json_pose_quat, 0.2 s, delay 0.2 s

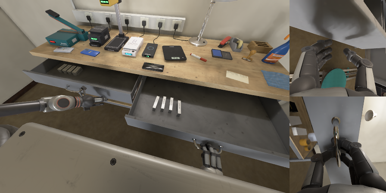R 276 -267 51, 100 -3 0, 0 0 100, 0, tips 0 -3 142, 23 -7 141, 0 12 148, -23 -8 140. L 421 386 33, 63 -40 -66, 3 -84 54, 29, tips 0 24 145, 23 -23 147, 0 -23 147, -23 -23 147. Camera 122 17 590, 58 14 -80, 23 -97 0
{"right": {"position": [0.276, -0.267, 0.051], "rotation": [0.507, 0.506, 0.495, 0.493], "gripper": 0.000, "thumb": [0.000, -0.003, 0.142], "index": [0.023, -0.007, 0.141], "middle": [0.000, 0.012, 0.148], "ring": [-0.023, -0.008, 0.140]}, "left": {"position": [0.421, 0.386, 0.033], "rotation": [0.259, 0.905, 0.106, 0.319], "gripper": 0.029, "thumb": [0.000, 0.024, 0.145], "index": [0.023, -0.023, 0.147], "middle": [0.000, -0.023, 0.147], "ring": [-0.023, -0.023, 0.147]}}

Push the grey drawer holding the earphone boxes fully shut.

{"right": {"gripper": 0.029, "thumb": [0.000, -0.025, 0.145], "index": [0.023, 0.021, 0.146], "middle": [0.000, 0.026, 0.147], "ring": [-0.023, 0.018, 0.145]}, "left": {"position": [0.440, 0.389, 0.034], "rotation": [0.265, 0.893, 0.116, 0.345], "gripper": 0.030, "thumb": [0.000, 0.025, 0.145]}}
